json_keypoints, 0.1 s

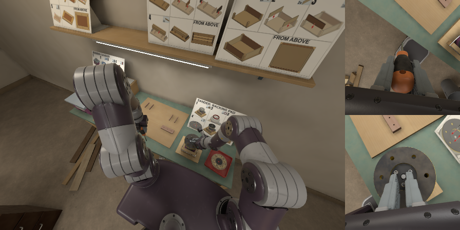R 400 38 183, 24 51 -83, 90 -43 -1, 16. L 251 345 364, 1 0 -100, 41 -91 0, 33. Base. Camera 10 33 972, 55 25 -80, 42 -91 0
{"right": {"points": [371.7, -23.7, 282.5, 384.0, 45.5, 183.6, 416.4, 30.1, 183.4]}, "left": {"points": [250.6, 344.7, 484.4, 262.0, 321.2, 364.4, 240.5, 369.4, 364.5]}, "base": [0.0, 0.0, 0.000]}

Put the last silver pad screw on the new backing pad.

{"right": {"points": [370.8, -23.7, 285.5, 380.1, 47.1, 186.7, 418.8, 28.7, 186.5]}, "left": {"points": [250.4, 344.7, 484.7, 255.2, 336.2, 364.7, 246.9, 354.8, 364.7]}, "base": [0.0, -0.2, 0.000]}
